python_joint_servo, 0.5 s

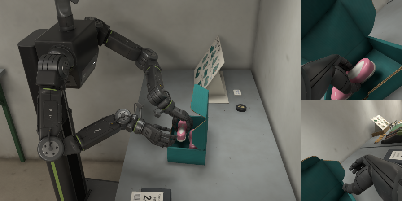R joints 1 42 -27 124 -20 -55 138, 526 -220 177, 77 50 -40, 55 -84 0, 38, tips 13 14 104, 18 65 106, 3 65 106, -10 65 102, -23 67 92. L joints 59 7 -86 81 18 -76 82, 553 -65 79, 9 0 -100, -100 -1 -9, 32, tips 13 -15 104, 18 -59 105, 4 -61 105, -10 -65 102, -23 -69 92. Torso joints 833. Base. Camera 686 -1255 990, -19 83 -53, 98 19 -5
right.servo_j([0.026, 0.741, -0.467, 2.162, -0.350, -0.963, 2.407])
right.gripper.move(0.038)
right.move_thumb(0.013, 0.014, 0.104)
right.move_index(0.018, 0.065, 0.106)
right.move_middle(0.003, 0.065, 0.106)
right.move_ring(-0.010, 0.065, 0.102)
right.move_little(-0.023, 0.067, 0.092)
left.servo_j([1.036, 0.125, -1.509, 1.418, 0.311, -1.327, 1.436])
left.gripper.move(0.032)
left.move_thumb(0.013, -0.015, 0.104)
left.move_index(0.018, -0.059, 0.105)
left.move_middle(0.004, -0.061, 0.105)
left.move_ring(-0.010, -0.065, 0.102)
left.move_little(-0.023, -0.069, 0.092)
torso.move(0.833)
base.move(0.000, 0.000, 0.000)

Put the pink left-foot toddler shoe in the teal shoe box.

right.servo_j([0.028, 0.740, -0.468, 2.160, -0.349, -0.963, 2.405])
right.move_ring(-0.010, 0.066, 0.103)
left.servo_j([0.981, 0.064, -1.531, 1.208, 0.366, -1.190, 1.393])
left.gripper.move(0.018)
left.move_thumb(0.014, -0.029, 0.102)
left.move_index(0.018, -0.050, 0.103)
left.move_middle(0.004, -0.056, 0.104)
left.move_ring(-0.011, -0.063, 0.102)
